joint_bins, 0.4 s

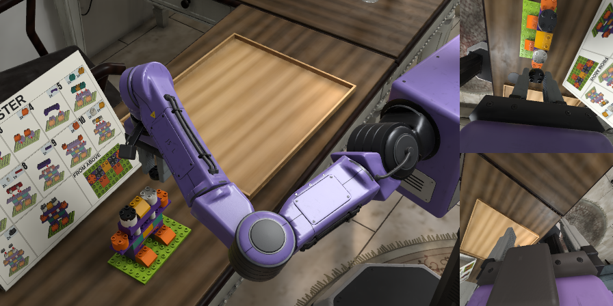R joints 135 30 46 60 91 118 -172, 594 -303 302, 0 0 -100, -52 -85 0, 94. L joints 145 96 53 106 -37 -139 -11, 398 498 173, 1 -1 -100, 97 23 1, 30. Torso joints 641. Camera -311 977 1069, 51 -49 -71, -69 -73 0

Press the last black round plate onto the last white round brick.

128 128 128 128 128 128 128 255 128 132 125 123 119 133 118 4 128
